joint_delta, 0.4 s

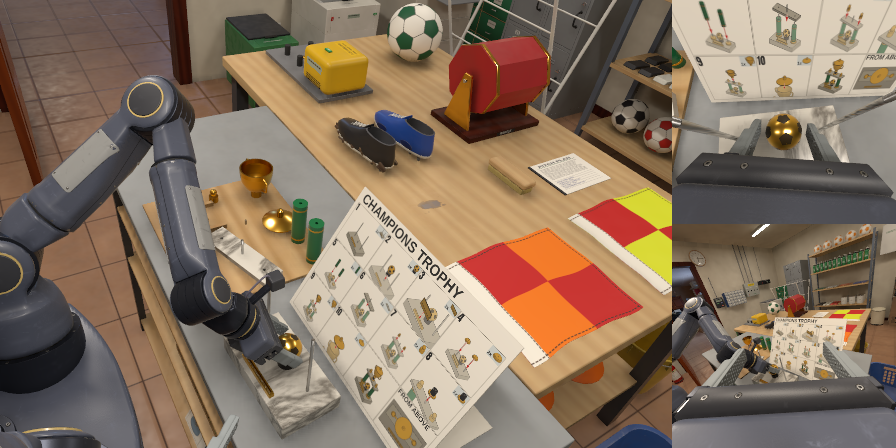R joints 19 -18 -45 120 58 92 64, 284 -344 357, 75 66 -7, 65 -75 -12, 110. L joints -8 56 45 117 72 -67 111, 444 -53 88, 62 -8 -78, -13 -99 0, 64. Torso joints 539. Base. Camera 155 -562 876, 44 62 -65, 86 -50 10

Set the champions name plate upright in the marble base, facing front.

L505421564560582473501540 B500500500
